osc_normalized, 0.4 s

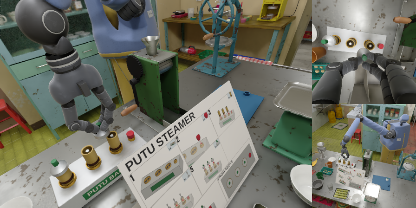R 213 -1012 235, 2 6 -100, 55 83 6, 2, tips 0 -14 176, 15 15 179, -15 5 176. Base. Camera 469 -1295 529, -23 77 -59, 97 20 -11

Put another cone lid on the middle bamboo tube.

[-0.264, -0.166, -0.162, 0.000, 0.001, -0.011, 1.00, 0.000, 0.000, 0.000, 0.000, 0.000, 0.000, 0.000, 0.000, 0.000, 0.000, 0.000, 0.000]
